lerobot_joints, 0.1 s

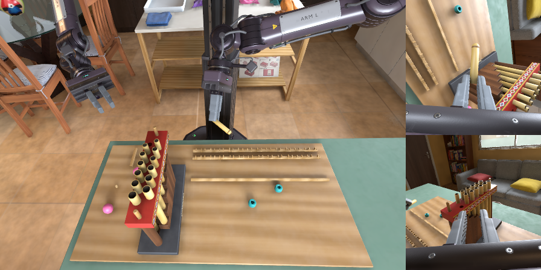R joints 48 64 -89 100 12 24 -121, 528 -115 288, 50 85 -17, 86 -50 0, 20. L joints 36 58 -84 130 6 -77 -14, 419 157 227, 66 10 -75, 75 -10 65, 11. Torso joints 909. Base. Camera 831 310 662, -59 -28 -76, -37 93 -5
{"right_j1.pos": 48.3, "right_j2.pos": 63.8, "right_j3.pos": -89.2, "right_j4.pos": 99.7, "right_j5.pos": 12.2, "right_j6.pos": 24.0, "right_j7.pos": -120.6, "right_grip.pos": 19, "left_j1.pos": 35.8, "left_j2.pos": 58.3, "left_j3.pos": -84.5, "left_j4.pos": 129.9, "left_j5.pos": 6.1, "left_j6.pos": -77.2, "left_j7.pos": -14.3, "left_grip.pos": 10, "t1.pos": 909.4, "forward.pos": 0.0, "left.pos": 0.0, "turn_left.pos": 0.0}

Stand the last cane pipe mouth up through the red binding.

{"right_j1.pos": 48.3, "right_j2.pos": 63.7, "right_j3.pos": -89.2, "right_j4.pos": 99.6, "right_j5.pos": 12.2, "right_j6.pos": 24.0, "right_j7.pos": -120.6, "right_grip.pos": 19, "left_j1.pos": 38.4, "left_j2.pos": 51.9, "left_j3.pos": -82.7, "left_j4.pos": 128.5, "left_j5.pos": 14.0, "left_j6.pos": -80.7, "left_j7.pos": -3.4, "left_grip.pos": 0, "t1.pos": 909.5, "forward.pos": -0.1, "left.pos": -0.1, "turn_left.pos": 0.0}
